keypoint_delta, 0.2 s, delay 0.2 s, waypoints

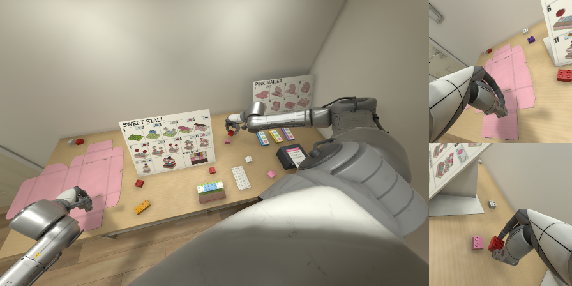R 104 667 602, 0 100 1, -79 0 61, 15, tips 15 28 134, 17 70 135, 7 49 67, -11 47 60. L -516 632 170, 1 100 0, 64 -1 -76, 0, tips 18 -43 121, 20 -56 123, 7 -47 73, -11 -45 65. Base. Head -33 52. Camera 734, 0 79 61, 100 0 0

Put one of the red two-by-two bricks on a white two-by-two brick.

R495506397487499505514500493t503529490i505472489m500500500r500500500 L500500500500499500500499500t500498500i500502499m500500499r500500499 B500500501 E501500
